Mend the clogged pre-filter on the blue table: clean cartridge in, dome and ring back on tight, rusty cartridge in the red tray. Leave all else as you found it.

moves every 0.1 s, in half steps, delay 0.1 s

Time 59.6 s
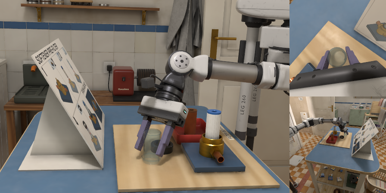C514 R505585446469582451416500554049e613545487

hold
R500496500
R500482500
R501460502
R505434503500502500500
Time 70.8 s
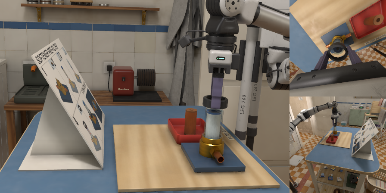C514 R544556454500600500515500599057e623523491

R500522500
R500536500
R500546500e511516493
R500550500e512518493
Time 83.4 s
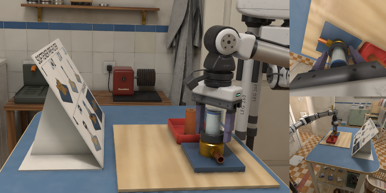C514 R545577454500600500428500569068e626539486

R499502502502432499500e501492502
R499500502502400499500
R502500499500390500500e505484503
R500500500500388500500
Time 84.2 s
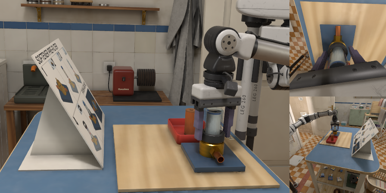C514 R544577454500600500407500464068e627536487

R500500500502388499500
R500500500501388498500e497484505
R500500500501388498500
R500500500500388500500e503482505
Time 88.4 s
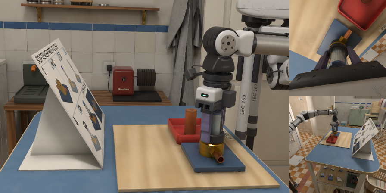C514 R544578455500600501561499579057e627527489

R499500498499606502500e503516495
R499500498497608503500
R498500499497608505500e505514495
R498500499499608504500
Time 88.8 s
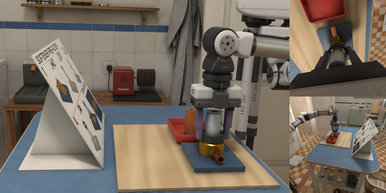C514 R544578455501600501599499514057e627531488

R498500499499606504500e503514495
R498500499499606504500
R498500499501608504500e503512497
R498500499501608504500
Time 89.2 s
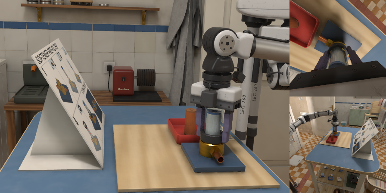C514 R545578455501600500574499432057e627534487

R498500499501608504500
R498500499501608504500e501514496
R496500499501608504500
R498500501501606502500e499508498
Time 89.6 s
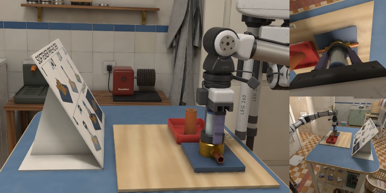C514 R545578455501600499513499401057e627536487

R498500501501606502500
R498500501501608502500e499510498
R498500501501608502500
R498500501501608502500e495508497
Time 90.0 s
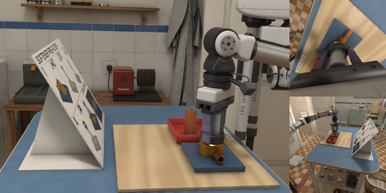C514 R544578454500600500432500427057e627539486

R498500501501608502500
R498500501499608502500e499506498
R498500501499596502500
R498500501499576502500
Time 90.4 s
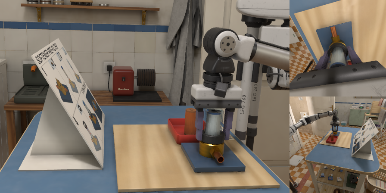C514 R544578454501600500400501497057e626540486

R501500502501562502500
R501500502501558502500e506502500
R501500502501558502500
R501500502501556502500
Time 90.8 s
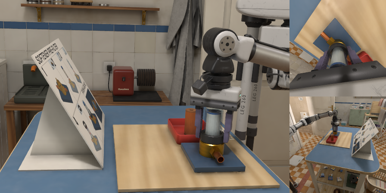C514 R544578454501600500411501545057e626541486

R500500500501544502500
R500500500501524502500
R500500500501510502500
hold
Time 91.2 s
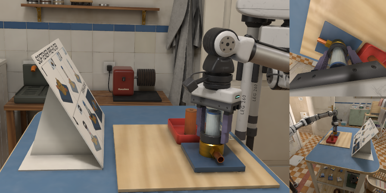C514 R544578454500600500427500568058e626542485

hold
R500500500501504502523
hold
hold
hold
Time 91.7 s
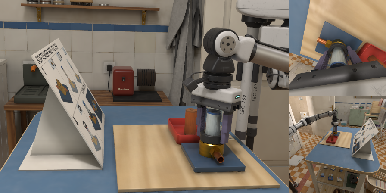C514 R544578454500600500428500569064e626542485

hold
hold
R500488500
R500466500e495470505
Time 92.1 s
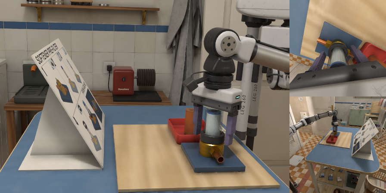C514 R544578454499600500429499570080e626543485

R501440504498496501500e499442513
R506416509495488503500e509432516
R515410519487470512500e540440516
R525420533477446523500e579454516
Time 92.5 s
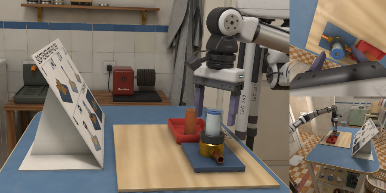C514 R545564456497600497424500565080e627533488

R532434543474430534500e599474513
R533440545475428540500
R532446541480434541500
R532450541486444539500
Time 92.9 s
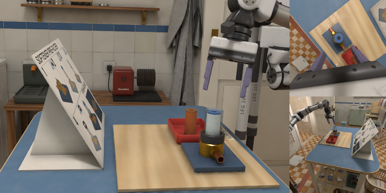C514 R551550464480594473404486524080e645526491

R526460536492458531500
R520472528495472520500
R512484515497486511500
R506492507
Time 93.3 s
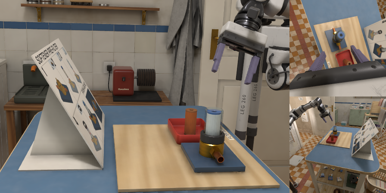C514 R556542471471587460405468499080e658523495

hold
R498500501502500499500
hold
hold
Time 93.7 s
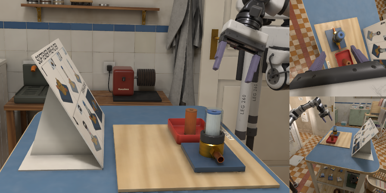C514 R557542472470587460406467498080e659523495

hold
hold
hold
hold
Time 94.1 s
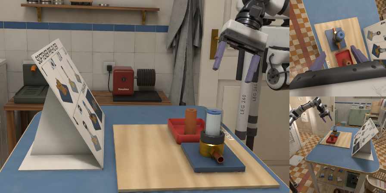C514 R557542472470587460406467498080e659523495

hold
hold
hold
hold
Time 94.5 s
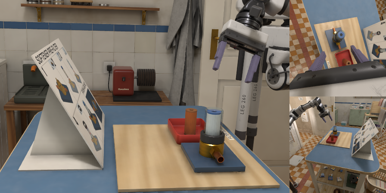C514 R557542472470587460406467498080e659523495

done
